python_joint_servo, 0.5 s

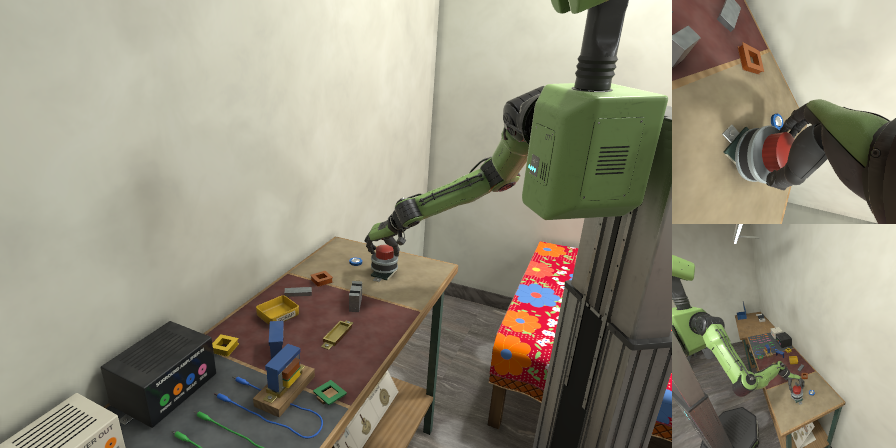R joints -22 49 95 -62 47, 318 -545 85, -27 -38 -89, 84 -54 -2, 65, tips 15 6 125, 23 87 126, 6 87 125, -10 40 66. Torso joints 833. Camera 623 892 816, -9 -91 -40, -99 11 -1
arm.servo_j([-0.389, 0.847, 1.664, -1.086, 0.813])
arm.gripper.move(0.065)
arm.move_thumb(0.015, 0.006, 0.125)
arm.move_index(0.023, 0.087, 0.126)
arm.move_middle(0.006, 0.087, 0.125)
arm.move_ring(-0.010, 0.040, 0.066)
torso.move(0.833)

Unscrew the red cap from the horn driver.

arm.servo_j([0.032, 0.689, 1.340, -1.664, 1.214])
arm.gripper.move(0.066)
arm.move_ring(-0.010, 0.040, 0.065)
